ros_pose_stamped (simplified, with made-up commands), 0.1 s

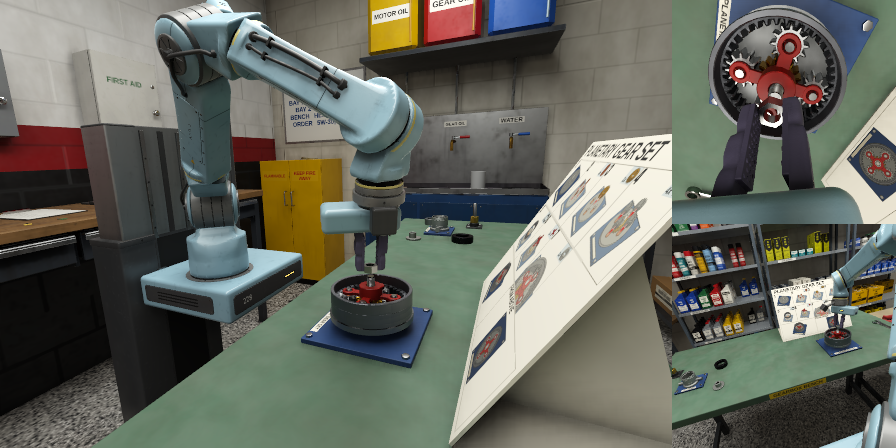R 549 -181 106, -10 17 -98, 86 50 0, 18. Camera 698 -627 256, -42 88 -20, 90 42 -3
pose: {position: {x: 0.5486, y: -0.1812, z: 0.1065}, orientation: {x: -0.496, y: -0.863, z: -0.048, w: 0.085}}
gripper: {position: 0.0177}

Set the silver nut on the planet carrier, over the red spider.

pose: {position: {x: 0.5482, y: -0.1799, z: 0.1035}, orientation: {x: -0.495, y: -0.863, z: -0.048, w: 0.085}}
gripper: {position: 0.0000}
